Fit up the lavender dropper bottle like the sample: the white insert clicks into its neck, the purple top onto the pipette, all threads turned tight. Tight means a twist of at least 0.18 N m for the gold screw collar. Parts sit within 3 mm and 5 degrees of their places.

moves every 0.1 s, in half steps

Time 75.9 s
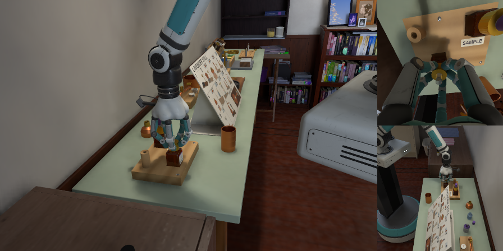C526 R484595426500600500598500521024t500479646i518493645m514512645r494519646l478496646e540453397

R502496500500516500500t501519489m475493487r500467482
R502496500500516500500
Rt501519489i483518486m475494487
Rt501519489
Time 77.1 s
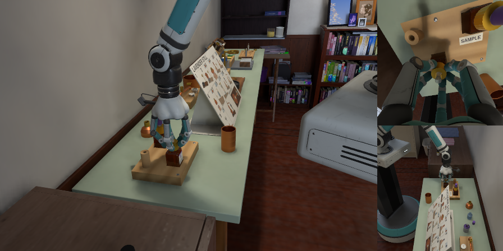C526 R484595426500600500599500513027t500475647i521499645m510517646r493520646l476493647e541453397

R502464500t500499498i502496500m505501499r497502500l498499499
R500446502t500494499i506493500m508505500r492507500l494497499
R496442504500496500500i506494501m506507501r491506500l494498500
R486456510500484500500i505496501m504506501r493503500l496499500
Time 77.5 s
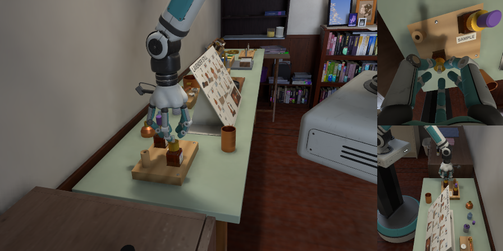C526 R483585427500600500599500513040t500471646i526492645m517520645r486524646l472491646e545448394

R476474516500470500500m501504501l499500500
R470486520500456500500
R468492522500448500500
R468494522500446500500
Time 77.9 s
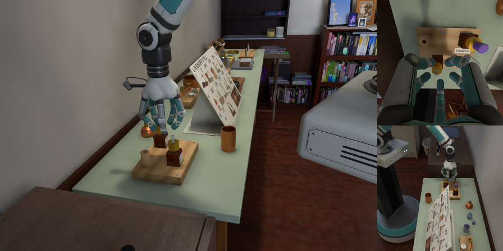C526 R476582431500600500591500542044t500469646i528491646m518524646r483525646l471491646e543450396

R468496520500446500500
R470498520500446500500
R470498520500446502500
R470500520500446502500
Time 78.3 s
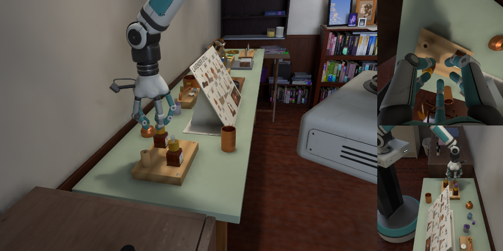C526 R469581435500600500567500574044t500469646i528491646m518524646r483525646l471491646e539455398

R468502520500446500500
R468502520500444500500
R470502520500444500500
R470502520500446500500
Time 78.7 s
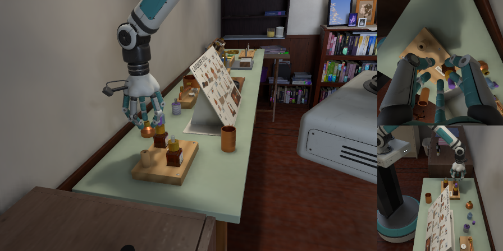C526 R462582440501600500531500595044t500469646i528491646m518524646r483525646l471491646e535461400

R468504520500446502500
R470504520498446502500
R470504520500446500500
R470506520500444500500
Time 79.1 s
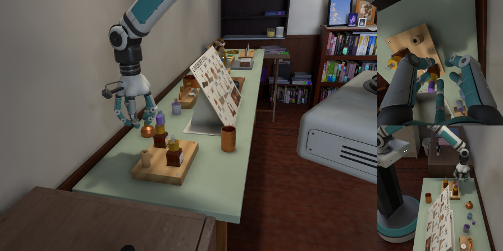C526 R455583444501600500492500600044t500469646i528491646m518524646r483525646l471491646e531467403

R470506518500444502500
R474506518500446502500
R478506516500446500500
R480506514500446500500
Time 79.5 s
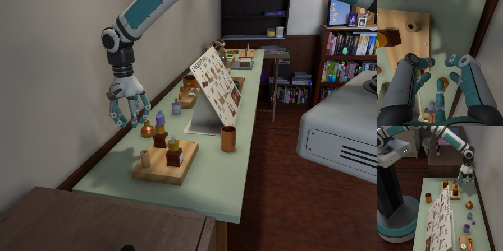C526 R449585448501600500452500588044t500469646i528491646m518524646r483525646l471491646e528475405

R480506512500450502500
R484508510500462502500
R488508508500476500500
R494504506500488500500
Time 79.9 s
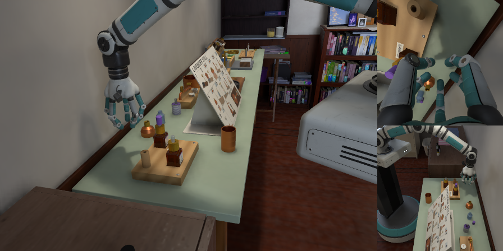C526 R444587450500600500429500571044t500469646i528491646m518524646r483525646l471491646e526481406

R498504504
hold
hold
hold
hold
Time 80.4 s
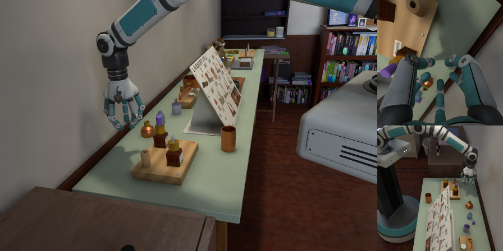C526 R444588451500600500428500569044t500469646i528491646m518524646r483525646l471491646e525482406

hold
R502496498
hold
R504496500
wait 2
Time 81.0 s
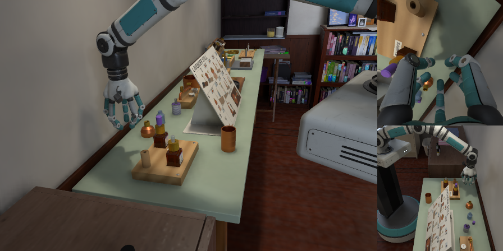C526 R444588451500600500428500569044t500469646i528491646m518524646r483525646l471491646e525482406

hold
B503495500
B508486500
B514475500
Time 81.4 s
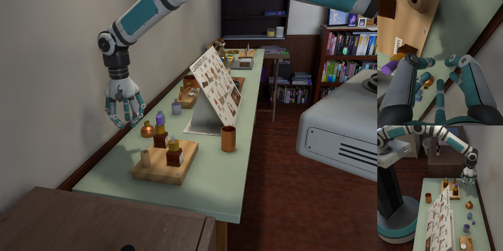C526 R445588454500600500428500569044t500469646i528491646m518524646r483525646l471491646e526482409

B519465500
B524457500
B528451500
B530446500
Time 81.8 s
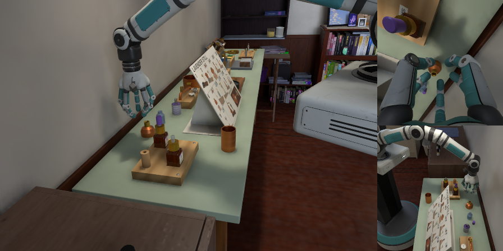C526 R451588476500600500428500569044t500469646i528491646m518524646r483525646l471491646e531482429

B532443500
B533442500
B532443499
B530445499
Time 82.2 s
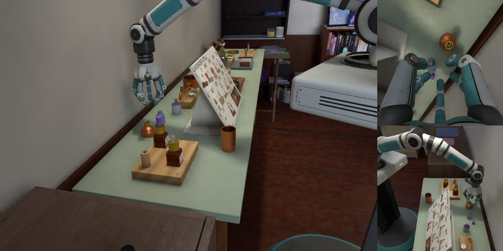C526 R459588504500600500428500569044t500469646i528491646m518524646r483525646l471491646e539482456

B528450500
B525456500
B520464500
B515472500
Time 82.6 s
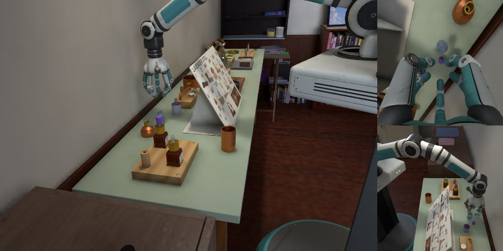C526 R464588524500600500428500569044t500469646i528491646m518524646r483525646l471491646e545482477

B510482500
B505492500
hold
hold
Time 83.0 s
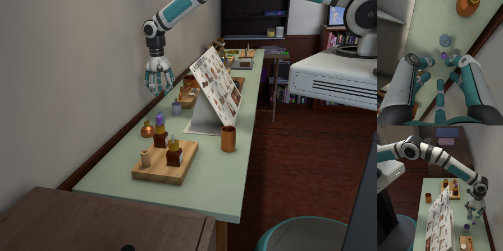C526 R465588527500600500428500569044t500469646i528491646m518524646r483525646l471491646e546482483

hold
hold
hold
hold
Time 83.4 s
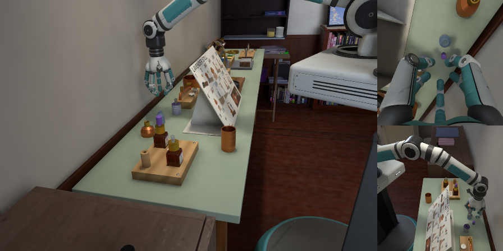C526 R465588527500600500428500569044t500469646i528491646m518524646r483525646l471491646e546482482

hold
R500510500
R498524502
R496540502500498500500
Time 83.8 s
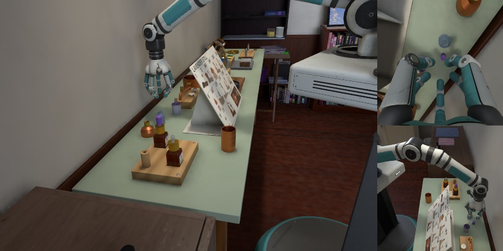C526 R464592527500600500428500569044t500469646i528491646m518524646r483525646l471491646e546484483

R494550504
R494552504500498502500
R494548502500498502500
R496536502
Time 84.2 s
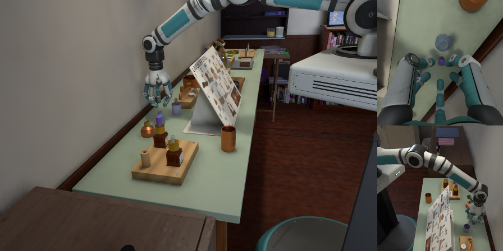C526 R462603528500600500427500568044t500469646i528491646m518524646r483525646l471491646e543494484

R498524502
R500512502
R502506500
R502502500
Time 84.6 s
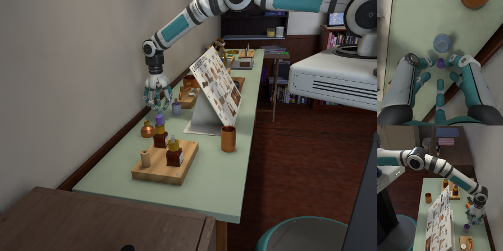C526 R462606528500600500427500568044t500469646i528491646m518524646r483525646l471491646e543498484

hold
R502498500500498500500
hold
R502496500500500500500
R502498498t500501500i499500500m499499500r500499500l501500500
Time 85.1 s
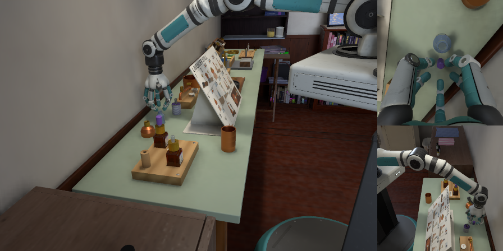C526 R462606528500600500426500568044t500469646i528491646m518524646r483525646l471491646e542498484

R502510498t500504500i496501500m497497500r502496500l505501500
R502522498
R502528498t500504500i496501500m497497500r502496500l505501500
R502528498t500504500i496501500m497496500r503496500l505502500
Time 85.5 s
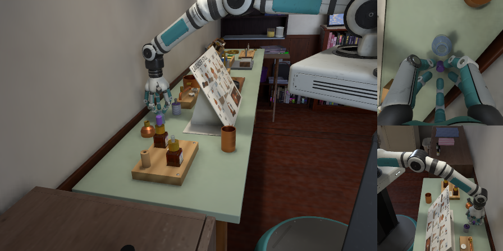C526 R461610528500600500426500568037t500473646i524492646m515521646r484521646l475492647e542502485

R502520500t500504500i496501500l505502500
R504512500t500504500i496502500m497496500r503497500l505502500
R502504500t500504500i496502500m497496500r503496500l505502500
Rt500504500i496502500m497496500r503496500l505502500
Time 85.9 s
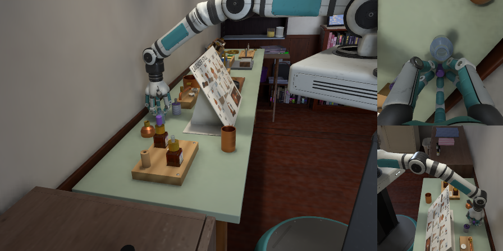C526 R461614528500600500426500568027t500478646i520494646m512517647r487518647l481494647e542505485

Rt500504500i496501500m497496500r503496500l505502500
Rt500504501i496501500m497496500r503496500l505502500
R504496500t500504501i496501500m497496500r503496500l505501500
Rt500505500i495502500m500499500r503496500l501500499
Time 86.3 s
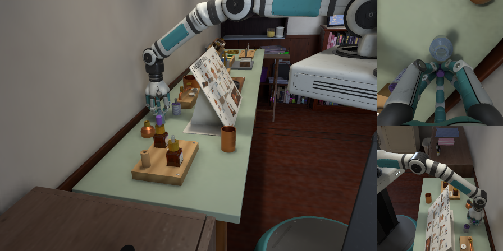C526 R461614528500600500426500568017t500483647i517495647m510514647r491513647l485496648e542505485

Rt500500499i500500499r503495500
Rt500508495i489503493m492489493r507491493l513504492
Rt500516490i479507485m486480485r513482485l524507485
Rt500522486i471510479m481475478r517477478l530510479
